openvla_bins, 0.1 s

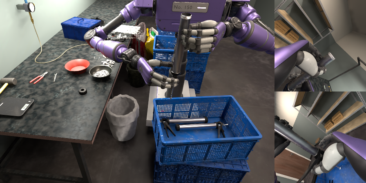R 225 -108 1167, 99 15 0, -11 71 -70, 128, tips 27 5 218, 41 159 219, 11 159 220, -17 70 116, -37 68 104. L 243 -310 974, -100 -4 1, 3 -62 78, 44, tips 28 -46 217, 36 -116 219, 7 -115 219, -22 -114 213, -48 -115 191. Camera 1635, 0 -79 -62

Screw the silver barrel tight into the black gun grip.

124 126 128 128 128 128 197 128 128 128 128 128 128 128 128 128 128 128 128 128 128 128 128 128 128 128 128 128 44 127 128 128 128 128 128 128 128 128 128 128 128 128 128 128
